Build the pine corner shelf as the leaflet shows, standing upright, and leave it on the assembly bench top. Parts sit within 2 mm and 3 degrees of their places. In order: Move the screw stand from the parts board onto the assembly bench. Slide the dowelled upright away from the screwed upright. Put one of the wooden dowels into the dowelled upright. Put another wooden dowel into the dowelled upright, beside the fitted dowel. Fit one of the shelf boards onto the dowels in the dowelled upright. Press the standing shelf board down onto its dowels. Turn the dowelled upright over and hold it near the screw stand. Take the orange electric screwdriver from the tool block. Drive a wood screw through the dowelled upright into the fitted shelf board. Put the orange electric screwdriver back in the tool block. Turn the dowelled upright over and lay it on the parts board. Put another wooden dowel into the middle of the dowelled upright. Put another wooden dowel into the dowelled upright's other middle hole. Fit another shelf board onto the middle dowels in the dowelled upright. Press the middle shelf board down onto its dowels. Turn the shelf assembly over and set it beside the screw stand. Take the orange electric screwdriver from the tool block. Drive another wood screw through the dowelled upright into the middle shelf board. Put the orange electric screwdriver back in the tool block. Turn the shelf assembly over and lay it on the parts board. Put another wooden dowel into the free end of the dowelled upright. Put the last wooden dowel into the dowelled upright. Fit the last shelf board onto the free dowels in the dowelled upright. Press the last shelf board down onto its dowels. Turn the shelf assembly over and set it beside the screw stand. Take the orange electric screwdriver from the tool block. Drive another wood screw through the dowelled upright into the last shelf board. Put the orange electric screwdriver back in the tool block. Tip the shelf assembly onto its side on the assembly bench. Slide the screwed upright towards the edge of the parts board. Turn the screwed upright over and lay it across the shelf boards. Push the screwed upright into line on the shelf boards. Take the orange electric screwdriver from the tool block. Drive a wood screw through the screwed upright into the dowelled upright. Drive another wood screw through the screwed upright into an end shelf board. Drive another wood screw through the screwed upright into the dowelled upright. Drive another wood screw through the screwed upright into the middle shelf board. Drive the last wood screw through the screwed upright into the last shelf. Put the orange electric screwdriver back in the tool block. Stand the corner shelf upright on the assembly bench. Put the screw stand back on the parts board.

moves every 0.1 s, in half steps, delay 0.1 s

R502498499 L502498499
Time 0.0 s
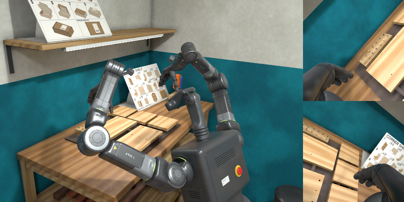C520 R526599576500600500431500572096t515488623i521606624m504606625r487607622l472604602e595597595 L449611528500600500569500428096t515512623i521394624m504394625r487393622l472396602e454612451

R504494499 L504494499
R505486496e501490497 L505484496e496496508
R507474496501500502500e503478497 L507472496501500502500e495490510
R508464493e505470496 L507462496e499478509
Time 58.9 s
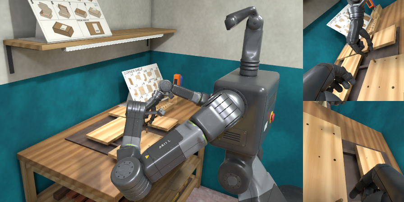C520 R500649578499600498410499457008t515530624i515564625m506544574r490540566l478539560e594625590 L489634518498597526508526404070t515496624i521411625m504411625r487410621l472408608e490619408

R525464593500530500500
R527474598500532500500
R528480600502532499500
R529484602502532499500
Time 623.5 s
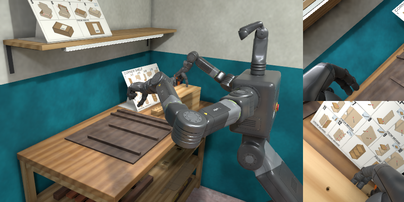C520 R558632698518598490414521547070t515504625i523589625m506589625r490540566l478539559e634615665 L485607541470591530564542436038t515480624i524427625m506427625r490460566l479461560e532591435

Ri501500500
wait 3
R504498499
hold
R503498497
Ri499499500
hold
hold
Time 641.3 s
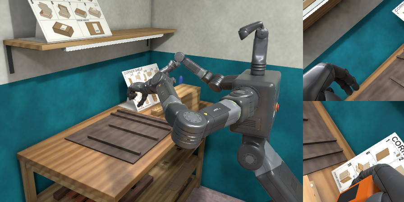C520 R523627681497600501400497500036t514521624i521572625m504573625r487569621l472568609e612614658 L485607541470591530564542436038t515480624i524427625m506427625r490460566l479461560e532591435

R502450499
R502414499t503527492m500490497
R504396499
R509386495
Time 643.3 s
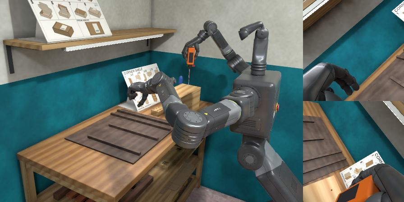C520 R565577660499600502400499500036t515521624i521572626m504572625r487569621l472568609e642584670 L485607541470591530564542436038t515480624i524427625m506427625r490460566l479461560e532591435

hold
hold
hold
R504506499
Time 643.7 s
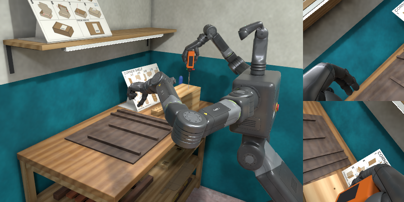C520 R565581660499600501400499500036t515521624i521572626m504572625r487569621l472568609e644586670 L485607541470591530564542436038t515480624i524427625m506427625r490460566l479461560e532591435

R504514499
R504518499503500501500
R504514499
hold
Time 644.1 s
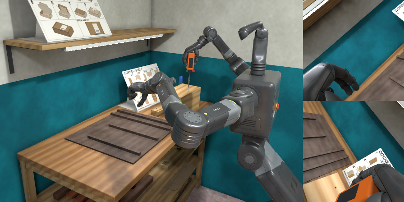C520 R565584660499600502400499500036t515521624i521572626m504572625r487569621l472568609e646588670 L485607541470591530564542436038t515480624i524427625m506427625r490460566l479461560e532591435

hold
hold
R501498497
R502502499
R502506499
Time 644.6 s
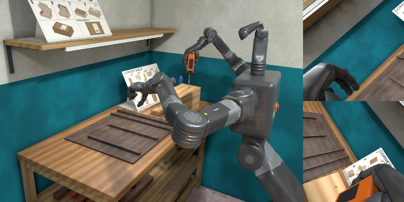C520 R565585659499600502400499500036t515521624i521572626m504572625r487569621l472568609e647588670 L485607541470591530564542436038t515480624i524427625m506427625r490460566l479461560e532591435

R502506499
R502506499
R502506499
R501506497t501526493
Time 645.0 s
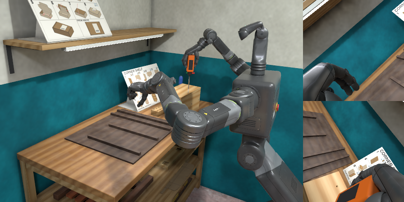C520 R565587660499600502400499500036t515521624i521572626m504572625r487569621l472568609e648589670 L485607541470591530564542436038t515480624i524427625m506427625r490460566l479461560e532591435

R501506497
R502506499
R502506499
R501504497
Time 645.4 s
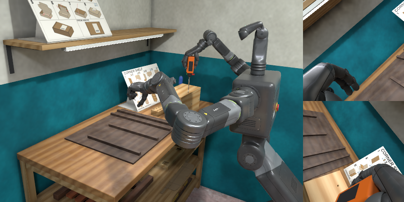C520 R565589660499600502400499500036t515521624i521572626m504572625r487569621l472568609e649590670 L485607541470591530564542436038t515480624i524427625m506427625r490460566l479461560e532591435

hold
hold
R502496499
hold
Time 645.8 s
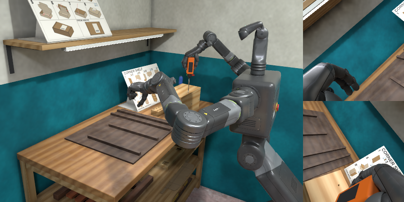C520 R565591659499600502400499500036t515521624i521572626m504572625r487569621l472568609e649591670 L485607541470591530564542436038t515480624i524427625m506427625r490460566l479461560e532591435

R502498499
R502504499
R500510500
R500512500
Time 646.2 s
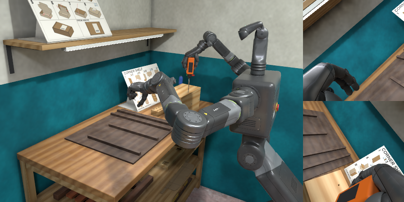C520 R565591660498600502400498500036t515521624i521572626m504572625r487569621l472568609e650591670 L485607541470591530564542436038t515480624i524427625m506427625r490460566l479461560e532591435

R500514500
hold
hold
R501514504
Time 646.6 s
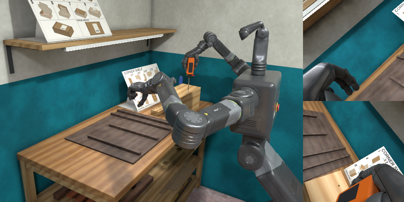C520 R565591659497600502400497500036t514521624i521572626m504573625r487569621l472568609e650591670 L485607540470591530564542436038t515480624i524427625m506427625r490460566l479461560e532591435

R501514504
hold
R501514502
hold
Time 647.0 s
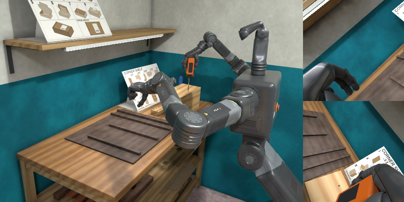C520 R565591659497600502400497500036t514521624i521572626m504573625r487569621l472568609e650591670 L485607540470591530564542436038t515480624i524427625m506427625r490460566l479461560e532591435

R501514504
hold
R501514504
Rt503526493r501497500
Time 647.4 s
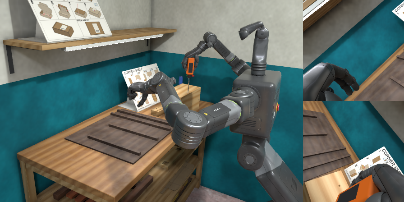C520 R565592659497600502400497500036t514521624i521572626m504573625r487569621l472568609e650591670 L485607540470591530564542436038t515480624i524427625m506427625r490460566l479461560e532591435

hold
R499514504
hold
R501514502
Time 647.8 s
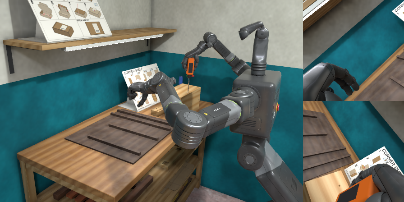C520 R565592659497600502400497499036t514521624i522572626m504573625r488569622l472568609e651592670 L485607540470591530564542436038t515480624i524427625m506427625r490460566l479461560e532591435

R501514502
Rt504526493r500496499
R501514504
hold
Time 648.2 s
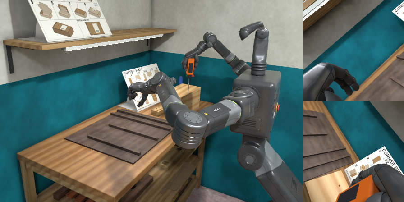C520 R565592659497600502400497499036t514521624i522572626m504573625r488569622l472568609e650592670 L485607540470591530564542436038t515480624i524427625m506427625r490460566l479461560e532591435

R501514504
hold
R501514502499502498500
hold
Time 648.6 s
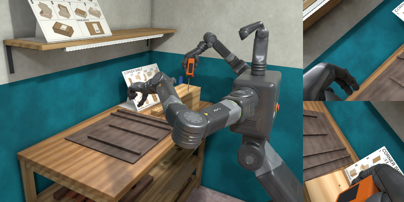C520 R565592659497600502400497499036t514521624i522572626m504573625r488569622l472568609e651592670 L485607540470591530564542436038t515480624i524427625m506427625r490460566l479461560e532591435

hold
Rt505526493
hold
hold
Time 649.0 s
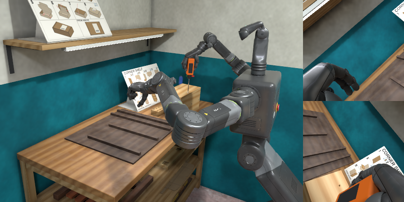C520 R565592659497600502400497500036t514521624i522572626m504573625r488569622l472568609e651592670 L485607540470591530564542436038t515480624i524427625m506427625r490460566l479461560e532591435

R501516504
R501520502
R501526502
R499530503
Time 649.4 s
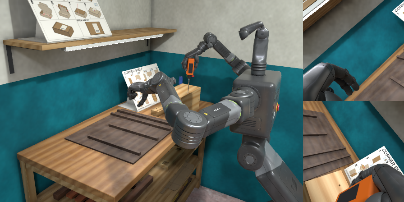C520 R565593659497600502400497500036t514521624i522572625m504573625r488569621l472568609e651592670 L485607540470591530564542436038t515480624i524427625m506427625r490460566l479461560e532591435

R499534504t503527492i499484496m500491498
R499536504
R500536506
R498538507
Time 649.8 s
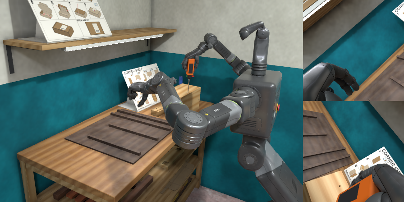C520 R565593659496600503400496499036t512521623i522571625m504573625r488569621l472568609e652592670 L485607540470590530564543436038t515480624i524427625m506427625r490460566l479461560e532591435

R499538509
hold
R500538506
R500538506
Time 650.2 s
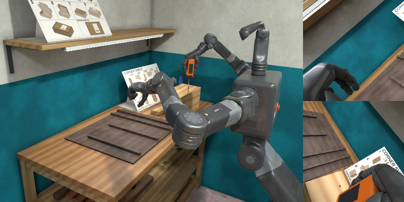C520 R565593659496600502400496499036t511521623i522571625m505573625r488569621l472568609e652593670 L485607540470591530564543436038t515480624i524427625m506427625r490460566l479461560e532591435

R500538506
hold
R501538508
R499540509
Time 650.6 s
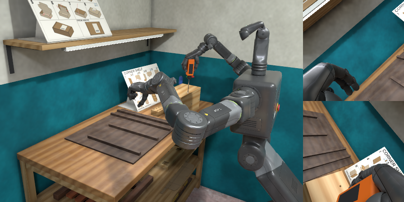C520 R565594659496600502400496499036t511521623i522571625m505573625r487569621l472568609e652593670 L485607540470591530564543436038t515480624i524427625m506427625r490460566l479461560e532591435

hold
hold
R500538506
R500538506
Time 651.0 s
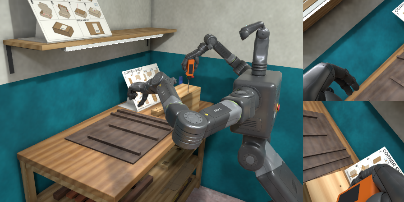C520 R565594659496600502400496499036t510521623i522571625m505574625r487569621l472568609e652593670 L485607540470590530564543436038t515480624i524427625m506427625r490460566l479461560e532591435

R500540506
hold
hold
R501540508
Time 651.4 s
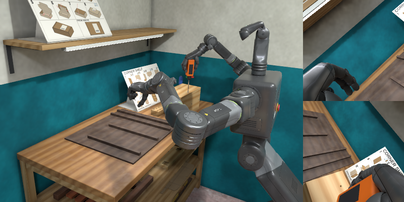C520 R565595658496600502400496499036t509521623i522571625m505574625r487569621l472568609e653593670 L485607540470590530564543436038t515480624i524427625m506427625r490460566l479461560e532591435

hold
R501540508
hold
R501540508
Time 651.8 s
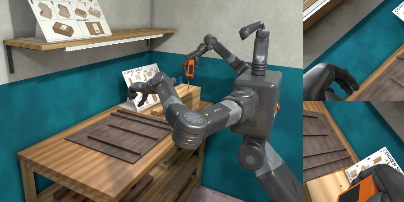C520 R565595658495600502400495499036t509521623i522571625m505574625r487569621l472568609e653593670 L485607540470590530564543436038t515480624i524427625m506427625r490460566l479461560e532591435

hold
R501540508
hold
R501540508
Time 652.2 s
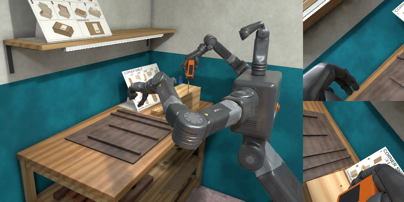C520 R565595659495600502400495499036t508521623i522571625m505574625r487569621l472568609e653593670 L485607540470590530564543436038t515480624i524427625m506427625r490460566l479461560e532591435

R501540508
R501540508
hold
R501540508
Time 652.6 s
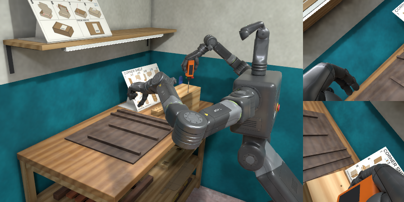C520 R565596658495600502400495499036t508522623i522571625m505574625r487569621l472568609e653593670 L485607540470590530564543436038t515480624i524427625m506427625r490460566l479461560e532591435

R501540508
R501540508
hold
R501540508
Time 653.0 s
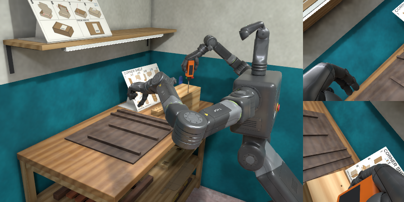C520 R565596659495600502400495499036t507522623i522570625m505575625r487569621l472568609e653593670 L485607540470590530564543436038t515480624i524427625m506427625r490460566l479461560e532591435

hold
R501540508
hold
R501540508
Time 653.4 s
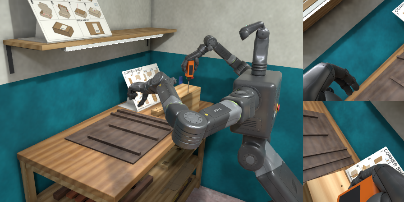C520 R565596659495600502400495498035t506522622i522570625m505575626r487569621l472568609e654594670 L485607540470590530564543436038t515480624i524427625m506427625r490460566l479461560e532591435

hold
R501540508
hold
R501540508
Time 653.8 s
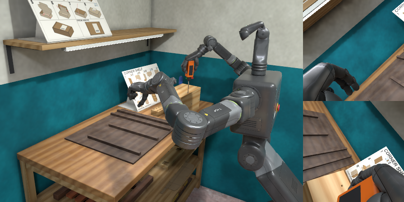C520 R565597659495600502400495498035t505522622i522570625m506575626r487569621l472568609e654594670 L485607540470590530564543436038t515480624i524427625m506427625r490460566l479461560e532591435

hold
R501540508
hold
R503540508
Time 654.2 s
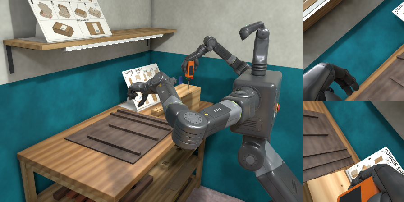C520 R565597659495600502400495498035t504522622i522569625m506575626r487569621l472568609e654594670 L485607540470590530564543436038t515480624i524427625m506427625r490460566l479461560e532591435

R503540508
R501542508
hold
hold
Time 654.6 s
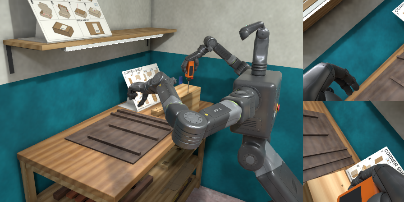C520 R565597659495600502400495498035t504522622i522569625m506575626r487569621l472568609e654594670 L485607540470590530564543436038t515480624i524427625m506427625r490460566l479461560e532591435

hold
hold
R501512508
R499484509
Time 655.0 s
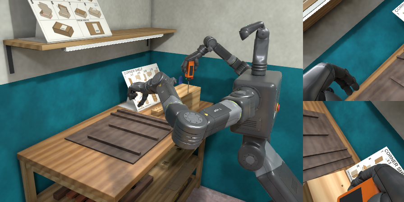C520 R565597659495600502400495498035t501522622i522568625m506575626r487569621l472568609e654594670 L485607540470590530564543436038t515480624i524427625m506427625r490460566l479461560e532591435

R494446513
R489416517501506497500t508526494i498485496
R471418539502508499500t504527493
R454446564501510497500
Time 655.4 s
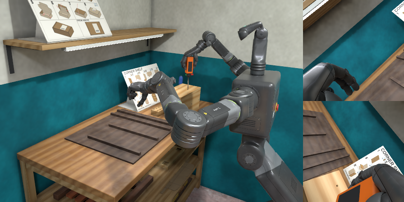C520 R563588662498600502400498500036t510522623i522571625m505575626r487566621l472568609e646590670 L485607541470591530564542436038t515480624i524427625m506427625r490460566l479461560e532591435

R441480581499508498500t502526493
R439506588500508500500
R442530590502508499500
R447542586502510499500t502526493e461496492
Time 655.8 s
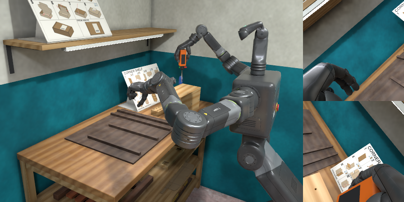C520 R552582677500600501400500506036t507522623i522571625m505575626r487567621l472568609e633586669 L485607541470591530564542436038t515480624i524427625m506427625r490460566l479461560e532591435

R452558576502508499500
R456568568503508501500t501526493
R464584557502508499500
R472594548502510499500
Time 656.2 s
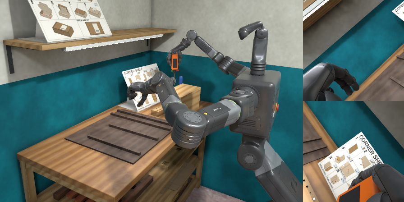C520 R542594693501600501401501512036t505522623i522571625m505575626r487567621l472568609e625587667 L485607541470591530564542436038t515480624i524427625m506427625r490460566l479461560e532591435

R483596531502508499500t502525493
R491588518503506501500
R500572506503504501500
R504554501
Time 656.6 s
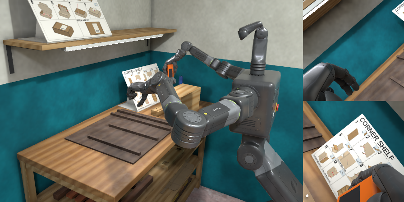C520 R537614701502600502402502518035t504522623i522570625m505575626r487568621l472568609e624595667 L484607541470591530564542436038t515480624i524427625m506427625r490460566l479461560e532591435

R504528499500502500500t502525493i499485496m500489496
R501508497
hold
hold
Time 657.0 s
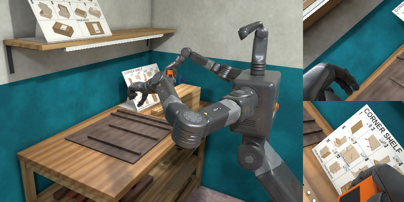C520 R537622701502600502402501520035t503522622i522570625m505575626r487568621l472568609e627599667 L485607541470591530564542436038t515480624i524427625m506427625r490460566l479461560e532591435

R497504491500498506500t502524494m500488497
R492514482498496511500
R492520482497496510500
R494516489498498507500e511510501
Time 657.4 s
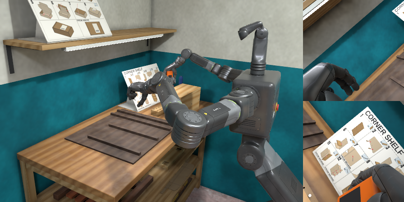C520 R536624699498600501402498518035t501522622i522569625m505575626r487568622l472568609e628601667 L485607541470591530564542436038t515480624i524427625m506427625r490460566l479461560e532591435

R497508492
hold
hold
hold
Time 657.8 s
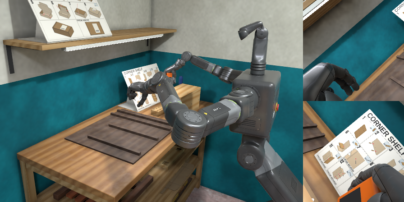C520 R535626698495600500402495517035t500522622i522568625m505575626r487569622l472568609e630603667 L485607541470591530564542436038t515480624i524427625m506427625r490460566l479461560e532591435

R502498499
R502502499
hold
R502504499
